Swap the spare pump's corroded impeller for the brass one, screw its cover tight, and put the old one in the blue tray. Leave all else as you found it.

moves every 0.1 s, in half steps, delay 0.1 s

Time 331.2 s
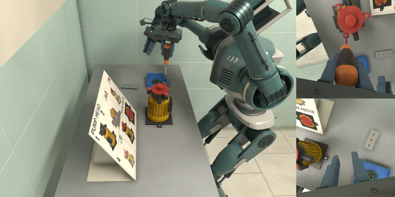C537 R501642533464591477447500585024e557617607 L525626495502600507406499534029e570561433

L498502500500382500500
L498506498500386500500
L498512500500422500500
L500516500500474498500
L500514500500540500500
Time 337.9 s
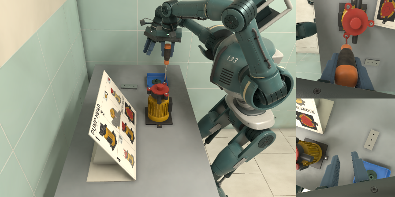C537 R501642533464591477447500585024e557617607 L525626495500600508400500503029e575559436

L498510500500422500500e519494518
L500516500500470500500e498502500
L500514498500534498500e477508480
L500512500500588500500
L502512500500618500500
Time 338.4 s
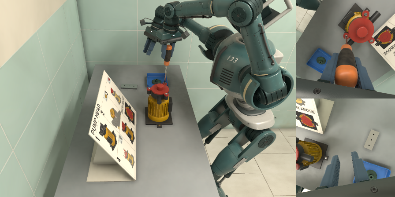C537 R501642533464590477447500585024e557617607 L525628495497600507406499465029e576558437

L502510500500626500500
L502510498500626500500
L502510498500626500500
L502510498500626500500
L500510498500626500500e461536491
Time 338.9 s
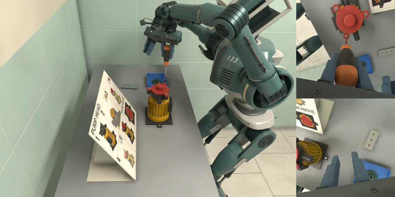C537 R501642533464590477447500585024e557617607 L526628495504600506428499569029e563567429

L500510496500624500500
L500510496500624500500
L498510496498626500500
L498510498498626500500
L498510496500626500500e484520503
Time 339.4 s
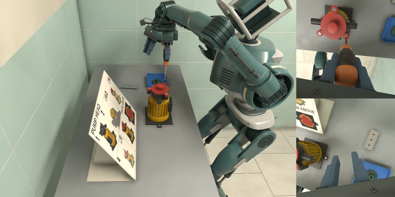C537 R501642533464590477447500585024e557617607 L526628495507600498530500595029e555575429

L498510496500626500500e488516501
L496510498500626500500e484520497
L496510498498626500500
L496510498498626500500
L496510500500624500500
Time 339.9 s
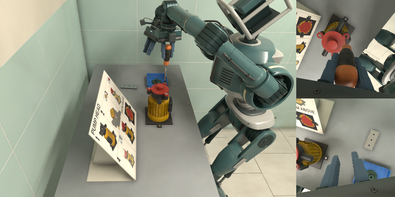C537 R501642533464590477447500585024e557617607 L525628494501600493599500514029e552579428

L496512500500624500500
L496512500500626500500
L496512500500626500500e485526483
L496510502498626500500
L498510502498626500500
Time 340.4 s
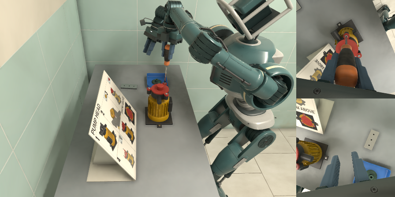C537 R501642533464591477447500585024e557617607 L525628494493600496555500417029e548585425

L498510502500626500500
L498510500500624500500
L498510502500624500500
L498510502498626500500e487532491
L500510502498622500500e489528493
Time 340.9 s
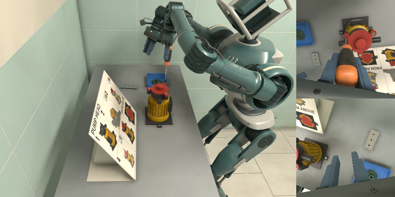C537 R501642533464590477447500585024e557617607 L525628495493600504449500414029e544593422

L500510500500584500500
L498510500500538500500
L498510500
hold
hold
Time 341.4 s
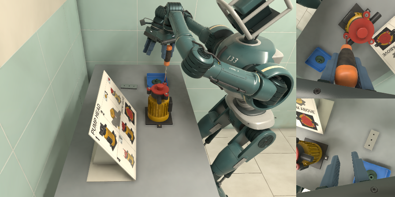C537 R501642533464590477447500585024e557617607 L525628495495600507415500448029e543595422

L498502500
L498492500500498500500
L498488498500462500500
L498490498500414500500
L498496498500384498500
L498498498502378498500
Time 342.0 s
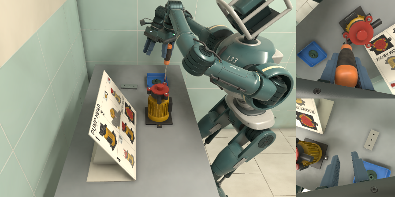C537 R501642533464591477447500585024e557617607 L525627495494600505434499425029e544593422

L500500498500378500500
L502500498500378500500
L500500498500378498500e517468513
L500500498502376498500
L502500498502378500500
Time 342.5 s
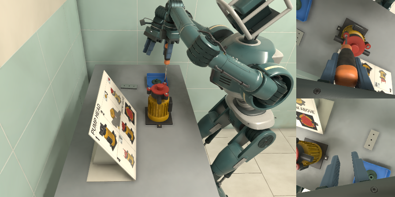C537 R500642533464590477447500585024e557617607 L524627494494600496549500413029e549584426

L502500498500378500500
L502500500500378498500
L502500500500378500500
L502498500500378500500e519474510
L502498500502378500500
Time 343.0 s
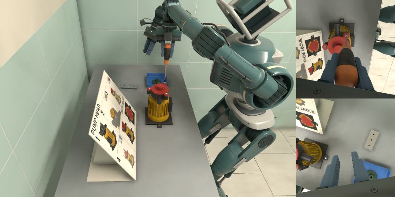C537 R500642533464591477447500585024e557617607 L525627494500600492600500506029e553578429

L502500500500378500500
L502500500500378500500
L502500502500378500500
L502498502500376498500e526472502
L500498502502376498500
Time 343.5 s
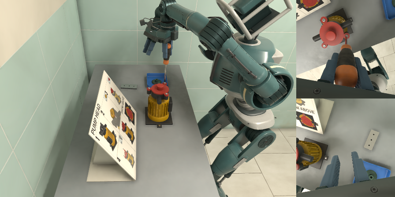C537 R500642533464591477447500585024e557617607 L526627494506600496548500588029e556574430

L500498504500378500500
L500500502500378500500
L500500502500378500500
L498500502500378500500e541466513
L498500502500378498500
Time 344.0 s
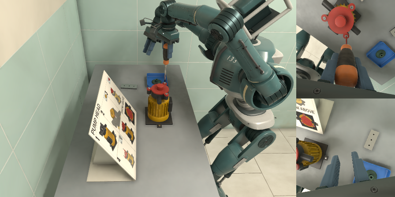C537 R500642533464591477447500585024e557617607 L525626495505600505442499581029e564566430

L498500502500378498500
L498500500500378500500
L498502500500378500500
L498504500500382500500e553478546
L498510500500418500500
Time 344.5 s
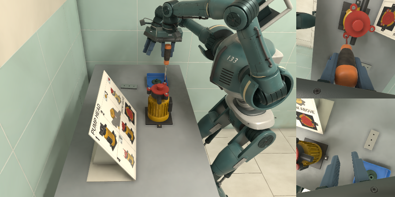C537 R501642533464591477447500585024e557617607 L525627495498600508402499483029e576558437

L500516500500468500500e504500506
L500514500500534500500e466512469
L500512500500588500500e449522454
L500512498500618500500e443528455
L502512498500624500500
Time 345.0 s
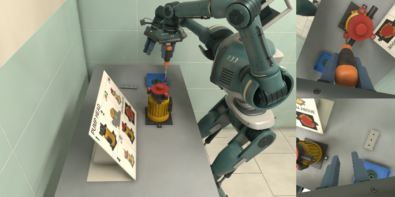C537 R501642533464590477447500585024e557617607 L525628495498600508401499486029e573560434

L502512498500626500500
L500512498498626500500
L500512498498626500500
L500510496500626500500
L500510496500626500500
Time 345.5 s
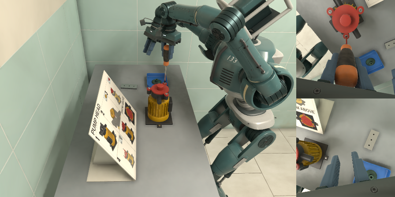C537 R501642533464590477447500585024e557617607 L526628495505600505436500577029e563567430

L498510496500626500500e470532498
L498512496500626502500
L498512496500624502500
L496512498498624500500e482524503
L496512498498626500500e486520503
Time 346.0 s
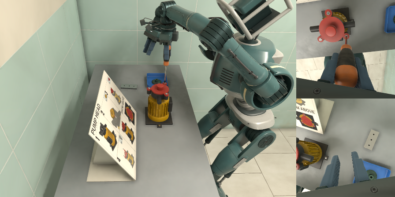C537 R501642533464590477447500585024e557617607 L526628494506600497551500586029e555576429

L496512498500626502500e484522497
L496512498500626502500e481526492
L494512498500626500500e479528490
L494512500498626500500e481526488
L494512500500624500500e481528486
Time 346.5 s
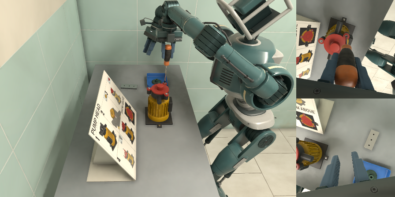C537 R501642533464590477447500585024e557617607 L525628494499600493600500491029e551581428

L496512500500624500500e481530484
L496512500500626500500e481530482
L496512502500626500500
L496512502498626500500
L498512502498626500500
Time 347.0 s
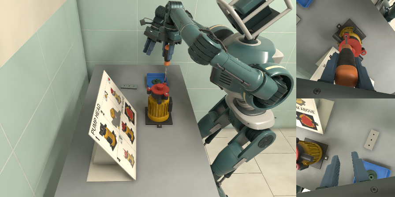C537 R501642533464590477447500585024e557617607 L525629494493600497546500411029e548586425

L498512502500624500500
L498512502500624500500
L498512502498626500500
L500512502498622500500e489530493
L498512500500584500500
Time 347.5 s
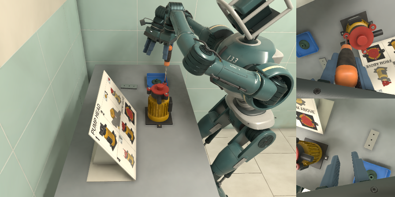C537 R501642533464590477447500585024e557617607 L525629495494600505431499428029e544595422

L498512498500538500500
hold
hold
L498502500
L498492500500492498500
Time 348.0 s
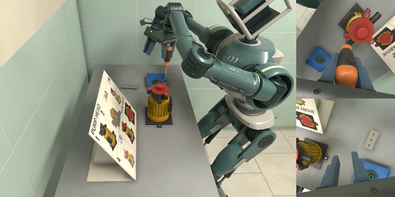C537 R501642533464590477447500585024e557617607 L525629495495600507415499448029e543596421

L496490498500452498500
L498492498500406500500
L498496498500382500500
L500498498500378500500
L498500498500378498500
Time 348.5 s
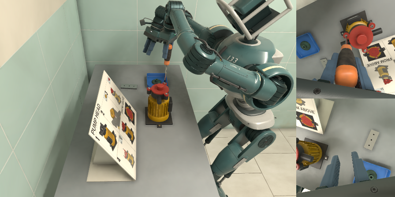C537 R501642533464591477447500585024e557617607 L525627495493600503456500410029e545591423

L500500498502378498500e515468511
L500500498502378500500
L502498498500378500500
L502500498500378498500
L502500498500376500500
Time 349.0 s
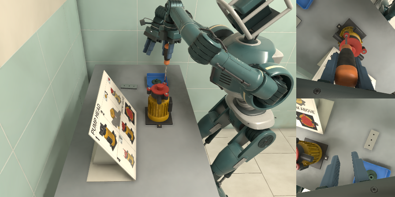C537 R501642533464590477447500585024e557617607 L525627494494600495562500421029e549584426

L502500498500376500500
L502498500502378500500e517476509
L502498500502378500500
L502500500500378500500
L502500502500378498500
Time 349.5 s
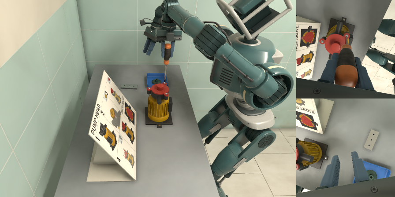C537 R501642533464591477447500585024e557617607 L525627494502600493595500533029e553577429

L502500502500378500500e520476504
L502500502500378500500
L502498502500378500500
L500498502500378498500e526472500
L500500502500378500500
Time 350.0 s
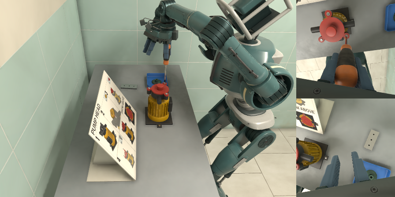C537 R500642533464591477447500585024e557617607 L526627495507600499512500599029e559571430

L500500502500378500500
L500500502500378500500
L498500502502376500500e541466511
L498500502500378500500
L498498500500378498500
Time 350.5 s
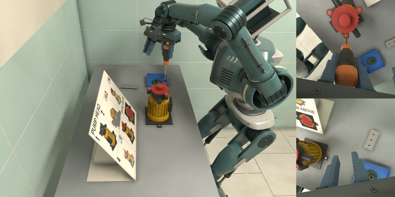C537 R500642533464591477447500585024e557617607 L525627495504600506422499563029e567564431

L498500500500378498500
L498502500500378500500
L498506500500386500500
L498514500500428500500
L500520500500472500500
